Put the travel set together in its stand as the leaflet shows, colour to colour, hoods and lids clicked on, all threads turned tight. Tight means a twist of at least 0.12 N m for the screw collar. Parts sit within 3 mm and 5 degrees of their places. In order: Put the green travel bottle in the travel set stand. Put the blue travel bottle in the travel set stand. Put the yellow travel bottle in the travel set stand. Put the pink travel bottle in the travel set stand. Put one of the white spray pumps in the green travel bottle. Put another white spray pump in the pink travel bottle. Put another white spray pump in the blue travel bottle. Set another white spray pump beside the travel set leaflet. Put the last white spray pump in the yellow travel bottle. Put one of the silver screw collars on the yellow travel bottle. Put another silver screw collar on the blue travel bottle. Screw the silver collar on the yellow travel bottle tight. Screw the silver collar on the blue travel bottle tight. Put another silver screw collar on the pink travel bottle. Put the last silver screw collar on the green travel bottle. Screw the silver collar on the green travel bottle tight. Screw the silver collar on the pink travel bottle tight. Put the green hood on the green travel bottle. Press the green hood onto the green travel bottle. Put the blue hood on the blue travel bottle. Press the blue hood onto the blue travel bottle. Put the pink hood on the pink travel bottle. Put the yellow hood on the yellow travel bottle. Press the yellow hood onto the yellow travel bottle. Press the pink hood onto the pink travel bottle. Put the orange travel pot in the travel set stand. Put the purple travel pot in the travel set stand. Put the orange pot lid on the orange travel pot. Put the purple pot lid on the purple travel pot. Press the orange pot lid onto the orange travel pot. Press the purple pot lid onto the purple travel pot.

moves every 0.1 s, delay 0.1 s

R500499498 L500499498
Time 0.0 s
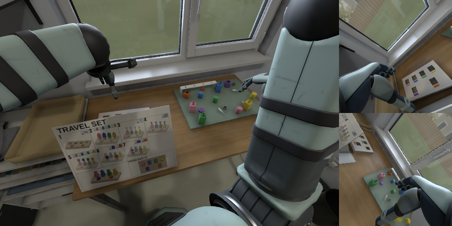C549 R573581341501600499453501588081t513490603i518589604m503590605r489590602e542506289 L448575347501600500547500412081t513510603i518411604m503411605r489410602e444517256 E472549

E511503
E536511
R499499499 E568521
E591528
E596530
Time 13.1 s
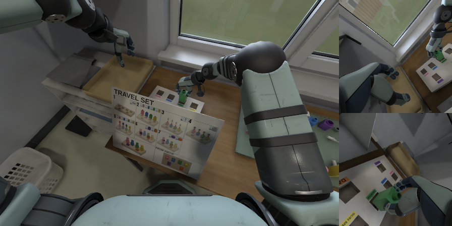C558 R516634365501600501410501544031t513517604i520560605m505560605r491536547e543542304 L463571352500600500471500404050t513492605i520430605m505430605r492467555e419510269 E500557

hold
hold
R501499499
R502499499
R502500499
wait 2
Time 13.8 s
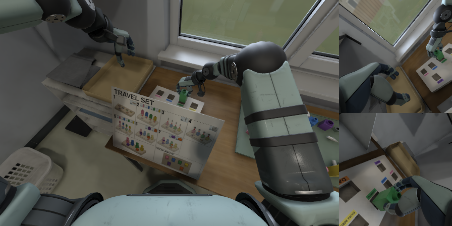C558 R517635365501600501410501544031t513517604i520560605m505560605r491536547e543542304 L463571352500600500471500404050t513492605i520430605m505430605r492467555e419510269 E500557

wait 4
R499503498
R497508498499499500500
R498510498
R500508499
R501505499
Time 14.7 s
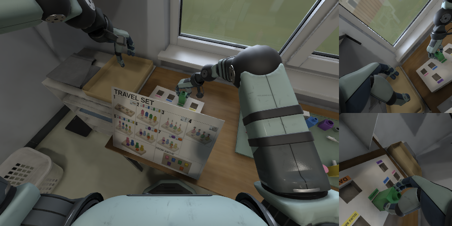C558 R516638364501600500410501543031t513517604i520560605m505560605r491536547e543545305 L463571352500600500471500404050t513492605i520430605m505430605r492467555e419510269 E500557

hold
hold
hold
R500503499
R500508499t502517496i499492498m500492497
R500511499t501506499i500497499m500497499
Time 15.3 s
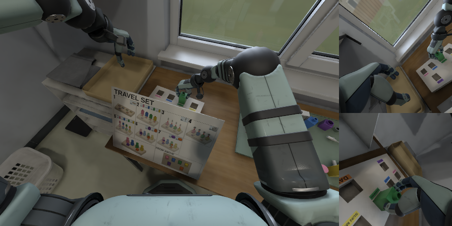C558 R516640364501600500410501543031t513517604i520560605m505560605r491536547e543547306 L463571352500600500471500404050t513492605i520430605m505430605r492467555e419510269 E500557

R501510499t500499500i500501500m500501500
R501506498
Ri500501500m500501500
Rt500499500i500501500m500501500
R500497499t500497500i500503500m500503500
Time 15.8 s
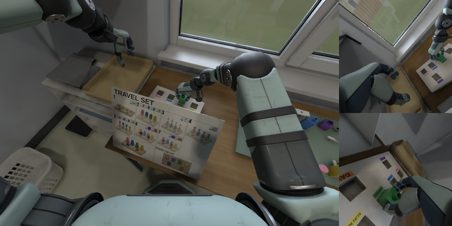C558 R516644364501600500410501543035t513515605i520562605m505562605r491536547e543549306 L463571352500600500471500404050t513492605i520430605m505430605r492467555e419510269 E500557

R500484499t500494500i500506500m500507500r500499502
R502471498500501501500t500499500i500502500m500502500r500499504
R515468495500507501500t500498500i500504500m500503500r500499504
R532474491500513500500t500497500i500504500m500504500r500499505
R549484487500519500500r500499505
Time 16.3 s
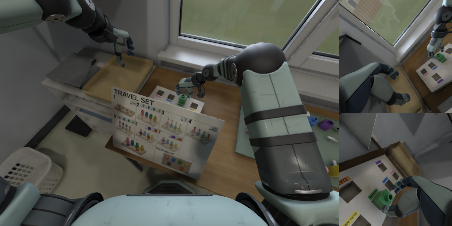C558 R518635364501600500411501546043t513511605i520566605m505566606r491535550e544541304 L463571352500600500471500404050t513492605i520430605m505430605r492467555e419510269 E500557

R560493485500524501500
R565498484500526501500i500501500
R566498484500526500500
R565497484500526500500e520489493
R564497484500527500500
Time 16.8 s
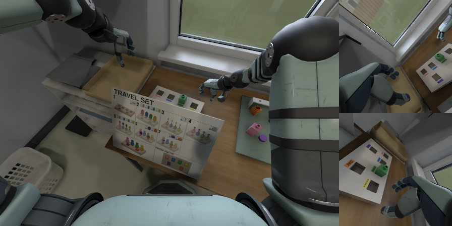C558 R548630357500600500438500578050t513508605i520570605m505571606r491534555e553529298 L463571353500600500471500404050t513492605i520430605m505430605r492467555e419510269 E500557

R564497484500527500500
R564498484500526500500
R565498484500526500500
R565498484500526500500
R565497484500526500500
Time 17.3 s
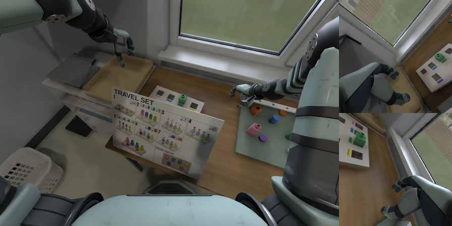C558 R582629350500600500481500598050t513508605i520570605m505571606r491534555e565525294 L463571353500600500471500404050t513492605i520430605m505430605r492467555e419510269 E500557

R564497484500526500500
R564497484500527500500
R564497484500527500500
R564497485500526500500
R564497484500526500500
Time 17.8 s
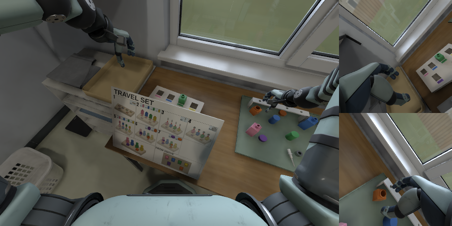C558 R616628342500600500529500596050t513508605i520570605m505571606r491534555e578526290 L463571353500600500471500404050t513492605i520430605m505430605r492467555e418510269 E500557

R564497484500526500500
R564497484500527500500
R564497484500527500500
R563497484500526500500
R560498485500525499500
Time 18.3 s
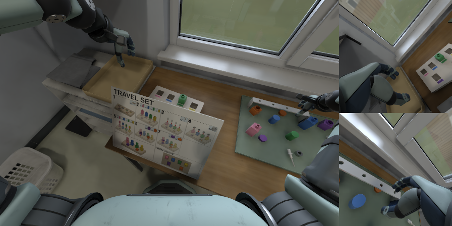C558 R653626334499600500573501568050t513508605i520570605m505571606r491534555e593533287 L463571353500600500471500404050t513492605i520430605m505430605r492467555e418510269 E500557

R553500486500523499500
R533510491500514499500
R514518496
R502514499500501499500
hold
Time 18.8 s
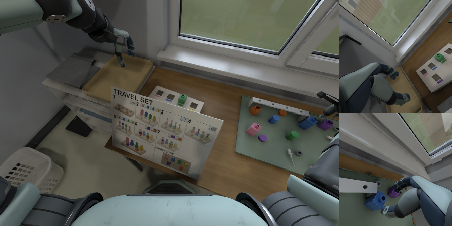C558 R672631330500600500588500547050t513508605i520570605m505571606r491534555e599542286 L462571353500600500471500404050t513492605i520430605m505430605r492467555e418510269 E500557

hold
hold
hold
R500499499
hold
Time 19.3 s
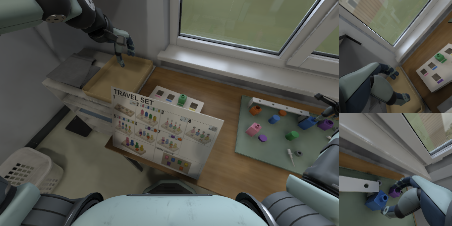C558 R672632330500600500589500546050t513508605i520570605m505571606r491534555e600543287 L463571353500600500471500404050t513492605i520430605m505430605r492467555e418510269 E500557

hold
hold
hold
R498498499
R497498499
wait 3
